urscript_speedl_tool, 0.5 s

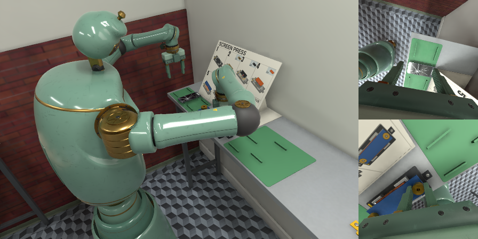R 114 594 801, 0 100 1, 3 1 -100, 27. L -84 509 1171, 0 100 0, 90 0 43, 71. Base. Camera 646, -7 57 82, 99 13 0

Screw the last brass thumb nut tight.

speedl(in_tool([0.000, 0.000, 0.000, -0.01, 0.00, 2.24]), a=5) # right
rq_move(213) # right
speedl(in_tool([0.000, 0.000, 0.000, 0.00, 0.00, 0.00]), a=5) # left
rq_move(91) # left
set_base([0.000, 0.000, 0.000])
